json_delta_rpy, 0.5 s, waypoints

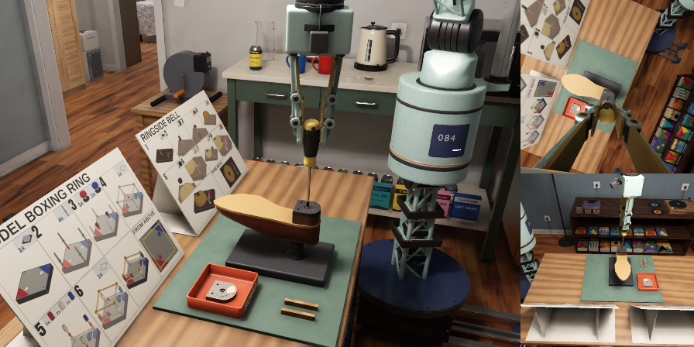R 696 -573 1162, 0 0 -100, 11 99 0, 32. Base. Camera 1602 -733 1505, -90 5 -43, 6 100 1

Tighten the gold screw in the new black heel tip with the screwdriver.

{"arm": {"position": {"x": -0.1, "y": 0.0, "z": -3.0}, "rotation": {"roll": 0.0, "pitch": 0.0, "yaw": -46.7}, "grip": 0.00}, "base": {"forward": 0.0, "left": 0.1, "turn_left": 0.0}}
